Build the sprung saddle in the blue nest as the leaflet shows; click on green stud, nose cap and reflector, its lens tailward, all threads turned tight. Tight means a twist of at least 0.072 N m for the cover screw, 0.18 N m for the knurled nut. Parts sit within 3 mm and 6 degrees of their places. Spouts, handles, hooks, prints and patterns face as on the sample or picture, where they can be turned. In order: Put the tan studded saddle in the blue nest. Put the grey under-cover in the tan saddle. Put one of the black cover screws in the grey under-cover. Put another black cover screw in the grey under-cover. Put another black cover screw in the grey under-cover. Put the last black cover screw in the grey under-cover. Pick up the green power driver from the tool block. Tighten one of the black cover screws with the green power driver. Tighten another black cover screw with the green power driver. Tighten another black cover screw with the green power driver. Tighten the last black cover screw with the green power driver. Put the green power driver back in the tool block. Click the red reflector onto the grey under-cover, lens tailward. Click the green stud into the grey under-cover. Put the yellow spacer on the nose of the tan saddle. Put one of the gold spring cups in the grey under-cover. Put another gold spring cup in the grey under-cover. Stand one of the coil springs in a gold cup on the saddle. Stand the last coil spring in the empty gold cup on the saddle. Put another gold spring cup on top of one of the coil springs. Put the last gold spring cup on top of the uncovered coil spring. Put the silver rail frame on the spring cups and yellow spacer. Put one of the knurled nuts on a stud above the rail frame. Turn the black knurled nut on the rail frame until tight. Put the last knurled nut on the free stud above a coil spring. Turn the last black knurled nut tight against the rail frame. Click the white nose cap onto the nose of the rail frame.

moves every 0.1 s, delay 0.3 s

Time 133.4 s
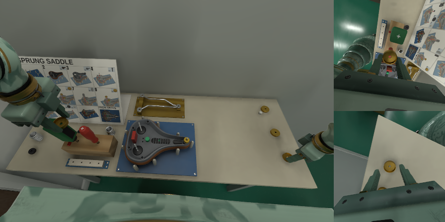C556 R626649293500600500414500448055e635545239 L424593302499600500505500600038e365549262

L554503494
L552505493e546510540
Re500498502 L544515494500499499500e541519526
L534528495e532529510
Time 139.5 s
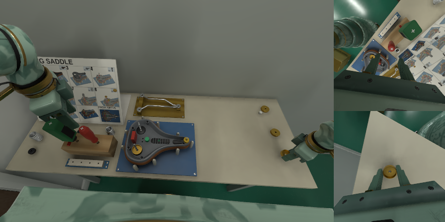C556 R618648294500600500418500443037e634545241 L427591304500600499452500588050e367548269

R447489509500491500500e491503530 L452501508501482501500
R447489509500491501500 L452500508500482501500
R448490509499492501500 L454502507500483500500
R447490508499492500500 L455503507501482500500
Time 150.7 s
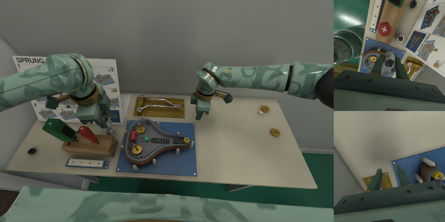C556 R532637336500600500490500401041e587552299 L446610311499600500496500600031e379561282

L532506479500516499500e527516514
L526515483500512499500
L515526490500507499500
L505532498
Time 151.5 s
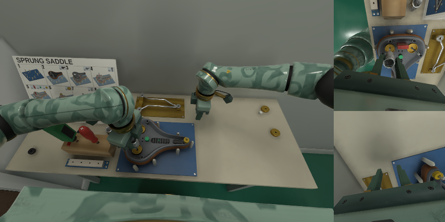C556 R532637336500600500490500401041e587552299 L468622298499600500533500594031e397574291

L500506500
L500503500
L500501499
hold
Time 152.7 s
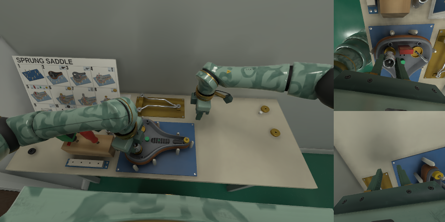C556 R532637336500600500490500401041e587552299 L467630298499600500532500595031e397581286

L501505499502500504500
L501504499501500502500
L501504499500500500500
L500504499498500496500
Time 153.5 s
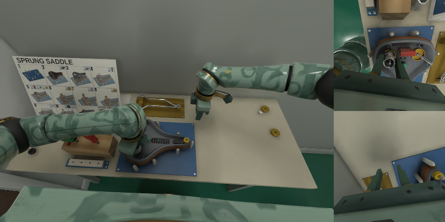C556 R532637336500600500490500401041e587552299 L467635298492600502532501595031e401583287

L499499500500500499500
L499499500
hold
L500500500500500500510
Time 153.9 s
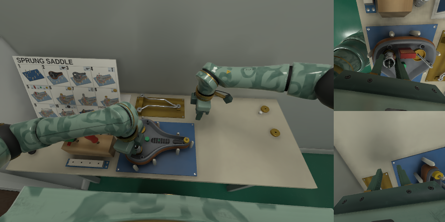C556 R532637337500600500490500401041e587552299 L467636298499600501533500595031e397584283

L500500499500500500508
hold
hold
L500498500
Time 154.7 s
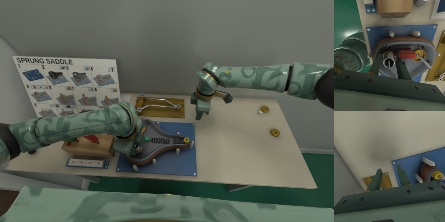C556 R532637337500600500490500401041e587552299 L467635298499600500532500595039e397584283

L473487515
L465505520e476495481
L467511519
L476508514
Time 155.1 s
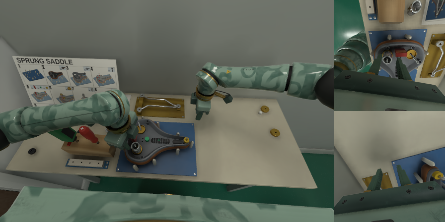C556 R532637337500600500490500401041e587552299 L462625301500600501533499595039e393577286

L486505508
L491503505
L495502503
L497501501
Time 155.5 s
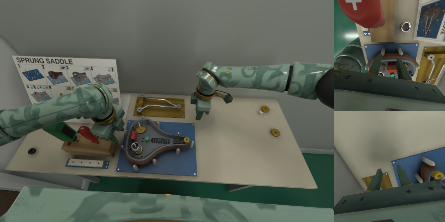C556 R532637336500600500490500401041e587552299 L450629308500600500532500595039e385575279

hold
L500500500
hold
hold
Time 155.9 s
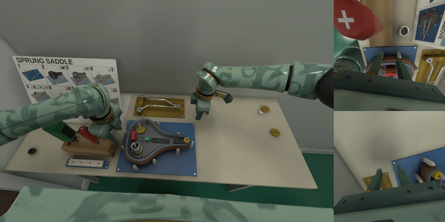C556 R532637336500600500490500401041e587552299 L447630309499600500532500595039e383574277

hold
B504498500
B510496500
B516494500
B518493500
B517493500
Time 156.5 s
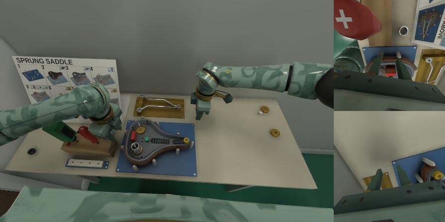C556 R532637337500600500490500401041e587552299 L448630310500600500532500595039e383574277

B512495500
hold
hold
hold
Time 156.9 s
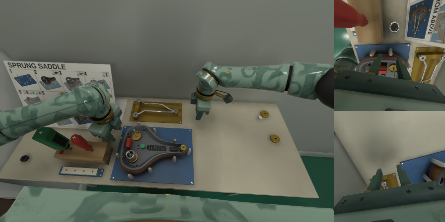C556 R532637336500600500490500401041e586552298 L447630309499600500532500595039e383574276

hold
hold
hold
hold
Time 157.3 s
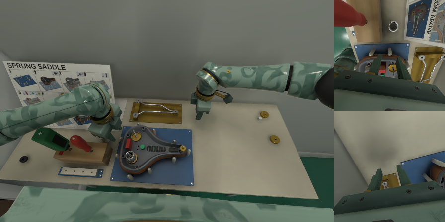C556 R532637337500600500490500401041e587552299 L448630310500600500532500595039e383574278

R508500500 L500497499500503500500
R518501502500500500514 L500494500500506500511
R532502504 L500490500500511500500
R543503505500499500500 L500487499500516500500
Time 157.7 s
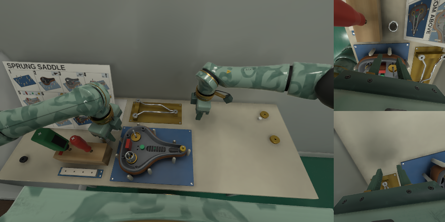C556 R532637336500600500490500401041e587552299 L448630309500600500533500594039e383574277

R549504505 L500486499500518500500
R552505506 L500486500501518500500
R553505506 L498489500501518500500
R552504506501499500500 L496493500500518500500
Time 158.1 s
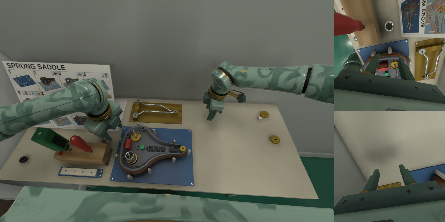C556 R547638338500600500491500400055e595551295 L447625309500600500550500587050e382572278

R551503506 L493498501500518500500
R552504506 L491502501500518500500
R552504506500500500500 L491505501500518500500
R552504506500499500500 L490507501500518500500
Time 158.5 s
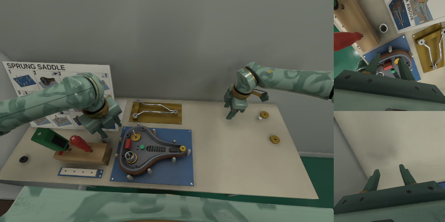C556 R570640341500600500492500400055e605551289 L446621310500600500572500570050e381570279

R552504506 L488510502500519500500
R552504506 L487513502501519500500
R551504506501499500500 L487515502501518500500
R548505506 L486516502500518500500
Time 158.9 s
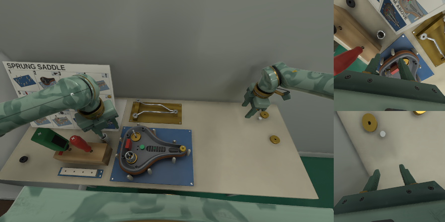C556 R593642344500600500493500400055e611551283 L442624310500600500588500548050e379570276

R539505505 L485517502501518500500
R528506504500500500500 L485517502501518500500
R517507502 L485516502501518500500e497505489
R508509500 L486515502501517500500
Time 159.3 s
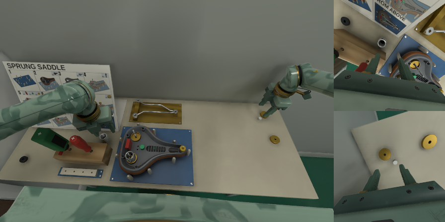C556 R615645346500600500493500400055e611554282 L436631311500600499598500521050e377571271

R503507501 L489513501500514501500
R500504501 L492509501500511501500
L495506501500507500500
L497503500501504500500
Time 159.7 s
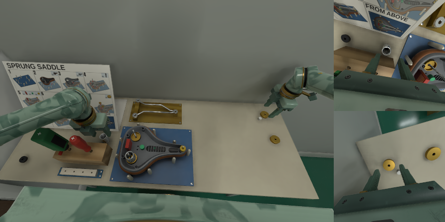C556 R621648347500600500493500400055e608558284 L430638312499600500600501496050e375573266

L498501500
L499501500500501500500
hold
hold
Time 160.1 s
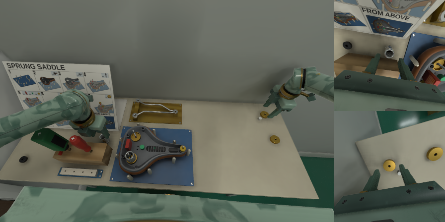C556 R621648347500600500494500400055e607559284 L428640312499600500599501486050e375573265

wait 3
Le498494502
Le496486508
Le495480512
Le495479512
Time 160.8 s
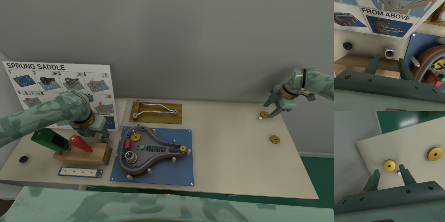C556 R621648347500600500493500400055e607559284 L428640312499600500599501485050e375573265

Le497480512
L500499499e498480512
Le499481512
Le500482512
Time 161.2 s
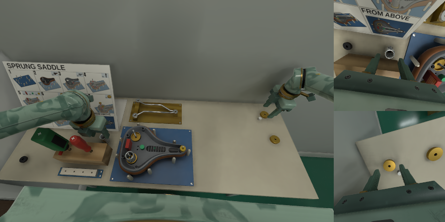C556 R621649347500600500493500400055e607559284 L428641312499600500599501485050e373566269

Le501482512
Le502482512
Le503482512
L500500499e504480513
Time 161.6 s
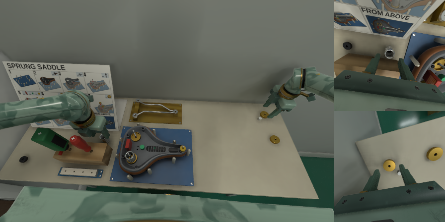C556 R621649347500600500494500400055e607559284 L428640312499600500599501486050e373558275

Le505480513
Le506484512
hold
hold
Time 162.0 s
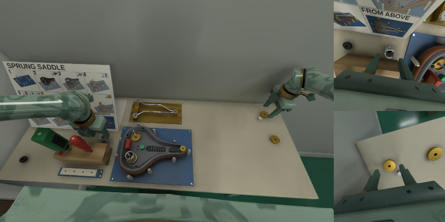C556 R621649347500600500493500400055e607559284 L428640312499600500599501486050e374550280

hold
L500506501
L500512504
L500516503
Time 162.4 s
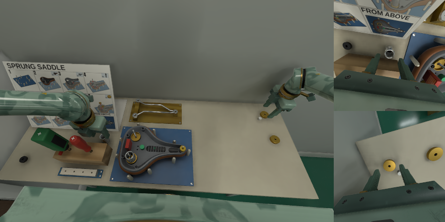C556 R621649347500600500493500400055e607559284 L427640312499600500599501486050e375545283

L500517501
L500514500
L500509500
L501505500
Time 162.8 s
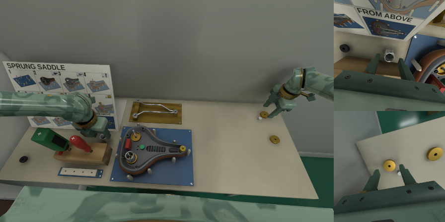C556 R621649347500600500493500400055e607559284 L427645314499600500599501486050e377548284

L500503500
hold
hold
L500500499500501499475
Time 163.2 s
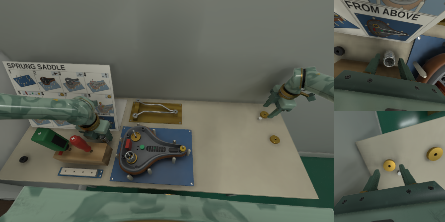C556 R621649347500600500493500400055e607559284 L428650314499600500599501485050e378550285

hold
L500500500500500500500
hold
L500498500
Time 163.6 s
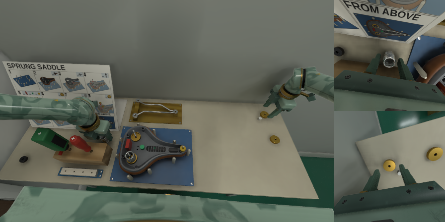C556 R621649347500600500493500400055e607559284 L427650314499600500599501485032e378551285

L500492499500501500492
L501483499500503500500
L504469499500508500500e496482499
L510459499500513500500
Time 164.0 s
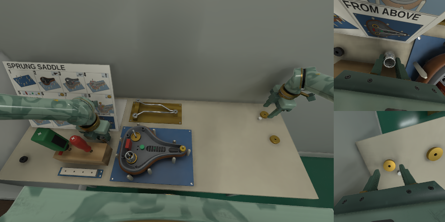C556 R621649347500600500493500400055e607559284 L427650314499600500599501485031e378551285

L521460498500515500500
L532466497499516500500
L540470497499516501500
L544472497500516500500
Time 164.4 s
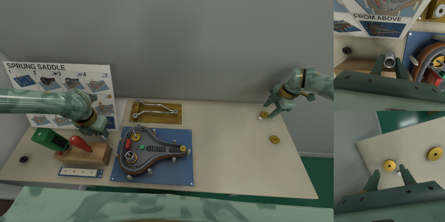C556 R621649347500600500493500400055e607559284 L430638314500600501596501474031e376544284

L545473497500515500500
L543474496499514500500
L539480497500515500500
L534491497500515499500
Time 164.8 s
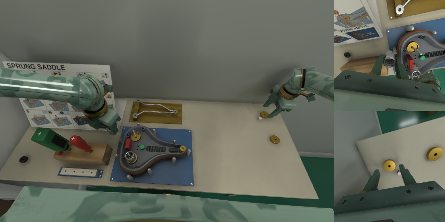C556 R621649347500600500493500400055e607559284 L446624313499600500588501452031e384538293

L520509499500509499500
L506524500500504500500
L500527499
L500523499
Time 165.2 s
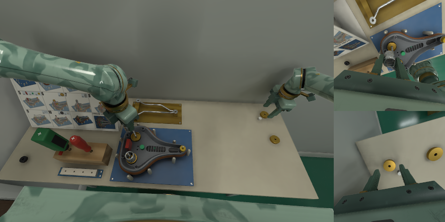C556 R621649347500600500493500400055e606559284 L463617312499600500575501433031e397535303

L500516500
L500510500
L499505499
L499503500
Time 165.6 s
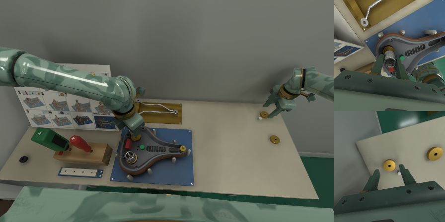C556 R621649347500600500494500400055e607559284 L465627312499600500572501431031e400542305

L500501500
hold
hold
hold
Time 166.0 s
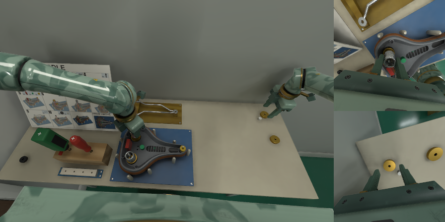C556 R621649347500600500493500400055e607559284 L465630312499600500572501431031e400544304

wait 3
L499502499496500503500
L498505500493500506500
L500506500494500506500
L500505500497500504500
L500504500
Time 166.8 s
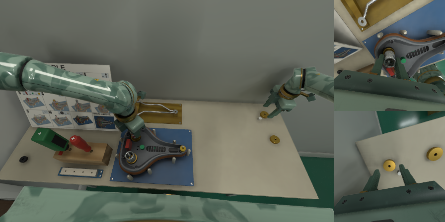C556 R621649347500600500493500400055e607559285 L464631312497600498572501431031e402544305

L500504500
L500504500503500497500e496501498
L499503500505500495500
L498501499506500495500
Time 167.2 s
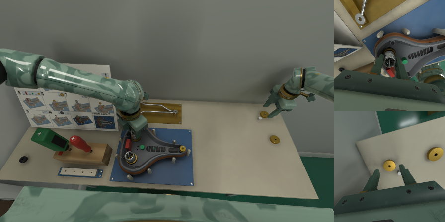C556 R621649347500600500494500400055e607559284 L464633312491599492572501431031e406545307

L498501498505500495500
hold
hold
hold
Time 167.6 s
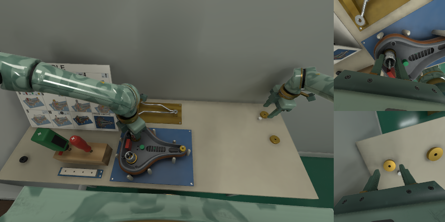C556 R621649347500600500493500400055e607559284 L464635312496600498572501431031e403546305

hold
L500499500500500500510
L500499500500500500508
hold
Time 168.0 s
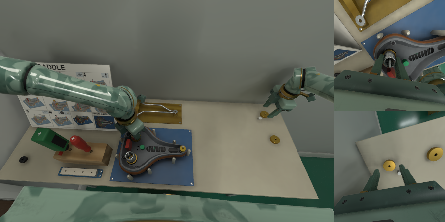C556 R621649347500600500493500400055e607559284 L464635312499600500572501431031e401547304

L500500499
R500502499 L500496499
R500507499 L500489499
R500511499500499500500 L497478500500498500500
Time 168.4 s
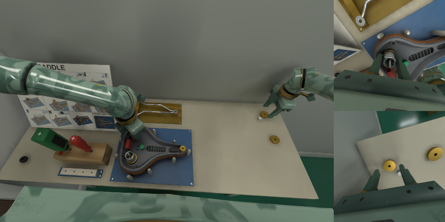C556 R621649347500600500493500400055e607559284 L464635312499600500572501431039e401546304

R500513500 L492467501500495500500
R501511500 L480468504500492500500
R500508499 L464480507500490500500
R500505500 L454491509500489500500
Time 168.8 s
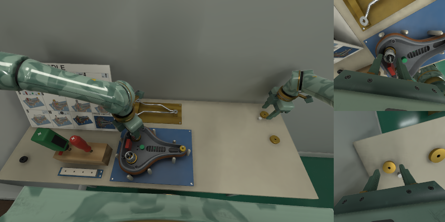C556 R621652347500600500494500400055e605562285 L463628312499600500574501432039e399543304

R500503500 L450494510500489501500
L450495510500490501500
R500501500 L451496510500490500500
R500500500500500500477 L451496510500490500500
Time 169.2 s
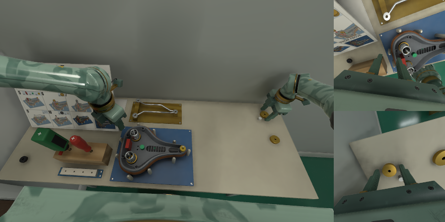C556 R621656347500600500494500400055e600566287 L447620315500600500583500444039e387537296

L450495511500490501500
L451495511500490501500
L451495510500489501500e486496476
L451496510500489500500
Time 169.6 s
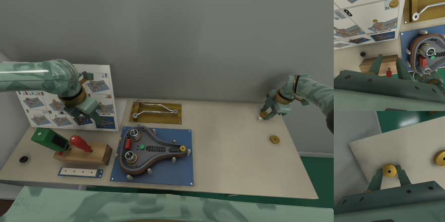C556 R621656347500600500494500400038e599566287 L425619320500600500591500458039e373536281

R500499500501500500492 L454498510500490500500
R499495500 L462504508500491501500
R500487499500500500500 L475511505500493501500
R492483496499501500500 L487513503501495501500
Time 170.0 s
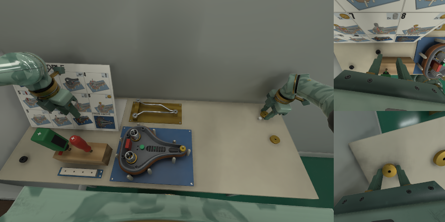C556 R621656347500600500494500400038e599566287 L404617324500600499596500473039e367535270

R476483491499502500500 L495510501501496500500
R464485485500502500500 L499507499
R455487481500502500500 L500505499500499500500
R452489481500502501500 L500503500
